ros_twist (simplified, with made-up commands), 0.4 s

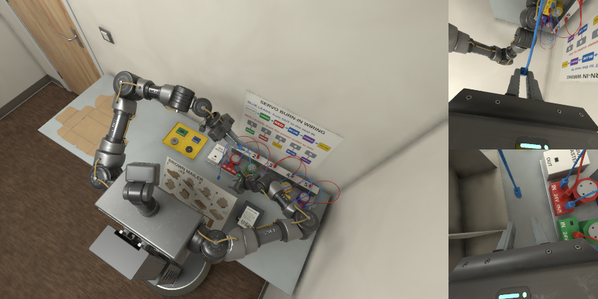R 440 -158 128, 0 57 -82, 100 0 0, 34. L 439 -136 550, 0 -82 -57, 100 0 0, 14. Base. Camera -38 -296 1404, 44 20 -88, 51 -86 6

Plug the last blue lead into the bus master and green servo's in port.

right_twist: {linear: {x: 0.001, y: 0.027, z: -0.009}, angular: {x: 0.00, y: 0.00, z: 0.00}}
right_gripper: {position: 0.034}
left_twist: {linear: {x: 0.000, y: 0.000, z: 0.000}, angular: {x: 0.00, y: 0.00, z: 0.00}}
left_gripper: {position: 0.000}
cmd_vel: {linear: {x: 0.000, y: 0.000}, angular: {z: 0.000}}
